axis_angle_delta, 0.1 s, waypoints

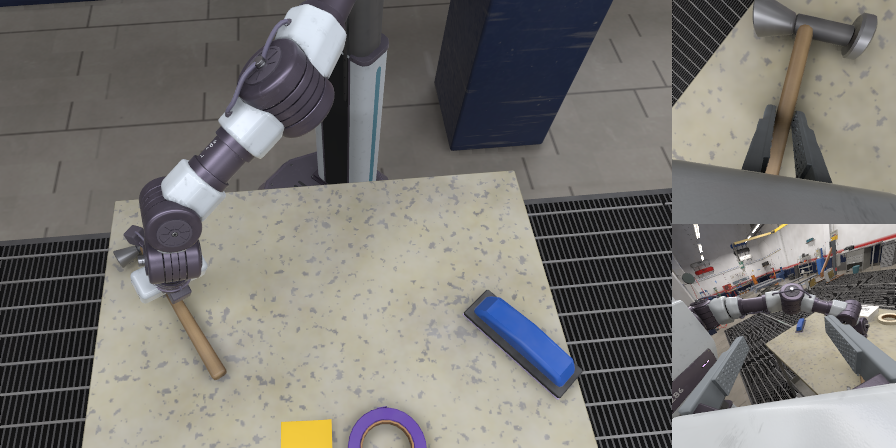R 467 -35 1419, -22 97 -7, 98 21 -5, 104. L 652 212 984, 5 -37 -93, -95 25 -16, 22. Camera 757 706 1893, -38 -33 -87, -64 76 -1

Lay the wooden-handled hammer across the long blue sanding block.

right position: -0.1 0.0 0.0; rotation: 0.03 -0.99 -0.16 0.1
left position: -0.1 0.0 0.0; rotation: -0.73 0.68 -0.07 0.2; gripper: 0.0
